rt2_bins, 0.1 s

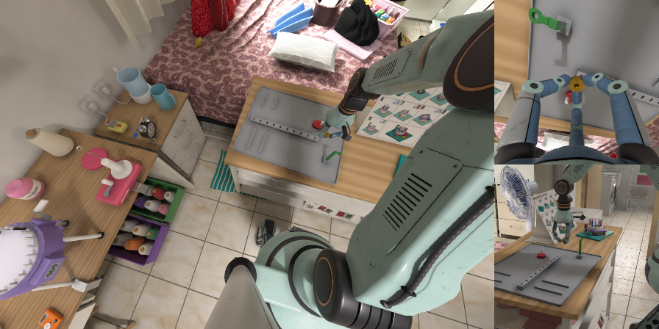R 471 2 110, -1 0 -100, 26 96 -1, 20, tips 0 -19 147, 17 10 147, -14 8 146. Base. Camera 26 225 704, 35 10 -93, 26 -96 0

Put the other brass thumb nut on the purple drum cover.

0 122 106 129 128 128 135 245 128 128 128 128 128 128 128 128 128 128 128 128
